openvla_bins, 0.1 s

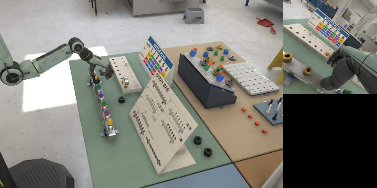R -237 -104 1530, -3 79 61, 95 -17 27, 58, tips 25 12 149, 31 89 150, 8 89 150, -14 48 80. Base. Camera 977, 3 -79 -61

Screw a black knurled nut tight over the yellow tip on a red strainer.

133 131 125 128 128 128 97 128 130 127 128 128 128 128 128 128 128 128 128 128 128 128
